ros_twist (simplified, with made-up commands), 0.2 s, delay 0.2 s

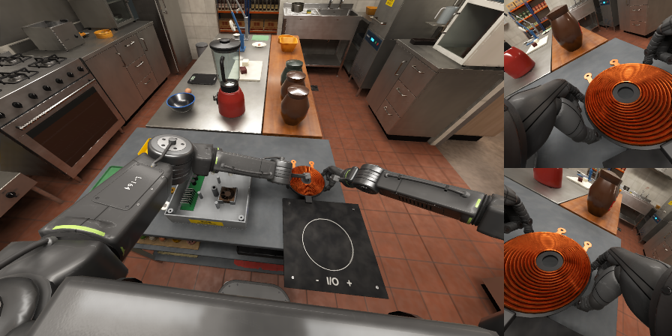R 532 -241 56, -2 30 -95, 100 -2 -3, 33, tips 8 8 104, 11 70 105, 6 36 61, -9 34 54, -18 33 49. L 531 -104 56, -2 -28 -96, -100 -4 4, 33, tips 8 -7 104, 11 -70 105, 5 -37 61, -9 -34 54, -18 -33 49. Base. Head 6 52. Camera 130 5 624, 62 6 -78, 10 -99 0

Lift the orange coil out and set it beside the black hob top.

right_twist: {linear: {x: 0.001, y: -0.001, z: -0.041}, angular: {x: 0.00, y: 0.00, z: 0.00}}
right_gripper: {position: 0.032}
right_thumb: {thumb_x: 0.000, thumb_y: 0.000, thumb_z: 0.000}
right_index: {index_x: 0.000, index_y: 0.000, index_z: 0.000}
right_middle: {middle_x: 0.000, middle_y: 0.000, middle_z: 0.000}
right_ring: {ring_x: 0.000, ring_y: 0.000, ring_z: 0.000}
right_little: {little_x: 0.000, little_y: 0.000, little_z: 0.000}
left_twist: {linear: {x: 0.000, y: 0.000, z: -0.039}, angular: {x: 0.00, y: 0.00, z: 0.00}}
left_gripper: {position: 0.032}
left_thumb: {thumb_x: 0.000, thumb_y: 0.000, thumb_z: 0.000}
left_index: {index_x: 0.000, index_y: 0.000, index_z: 0.000}
left_middle: {middle_x: 0.000, middle_y: 0.000, middle_z: 0.000}
left_ring: {ring_x: 0.000, ring_y: 0.000, ring_z: 0.000}
left_little: {little_x: 0.000, little_y: 0.000, little_z: 0.000}
cmd_vel: {linear: {x: 0.000, y: 0.000}, angular: {z: 0.00}}
head: {pan: 0.00, tilt: 0.00}
